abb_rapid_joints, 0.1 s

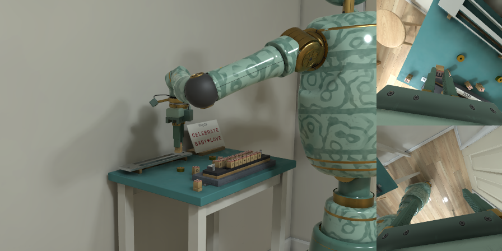R joints 41 88 -9 115 161 -150 89, 339 -457 342, 0 0 -100, 0 -100 0, 110. L joints 34 68 -33 110 108 -114 -81, 406 401 119, 0 0 -100, 51 -86 0, 17. Torso joints 348. Base. Camera -787 1314 438, 77 -62 -17, -62 -78 1
T_ROB_R: MoveAbsJ [41.2,87.9,-9.5,114.9,161.5,-150.3,89.5], vmax, fine, tool0;
T_ROB_R: g_MoveTo 110.0;
T_ROB_L: MoveAbsJ [33.9,67.7,-33.1,110.0,107.6,-114.1,-81.1], vmax, fine, tool0;
T_ROB_L: g_MoveTo 16.9;
Set_torso [348.1];
Set_base [0.0,0.0,0.0];

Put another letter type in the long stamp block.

T_ROB_R: MoveAbsJ [41.3,87.8,-9.5,114.9,161.5,-150.4,89.6], vmax, fine, tool0;
T_ROB_L: MoveAbsJ [32.5,71.0,-36.6,120.1,106.7,-110.5,-52.3], vmax, fine, tool0;
T_ROB_L: g_MoveTo 0.0;
Set_base [-0.1,0.1,0.0];
